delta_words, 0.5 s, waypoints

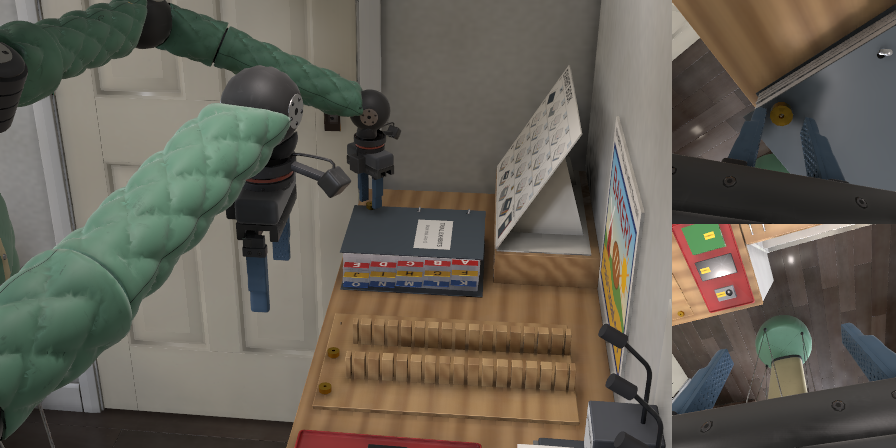R -90 594 1034, 0 100 0, -15 0 -99, 110. L 53 977 2028, 0 100 0, 59 0 -81, 36. Base. Camera 1081, -1 46 89, 100 2 0

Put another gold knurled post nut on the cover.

R right 0 L left 31 up 16 near 194 ccw 11 B500500500
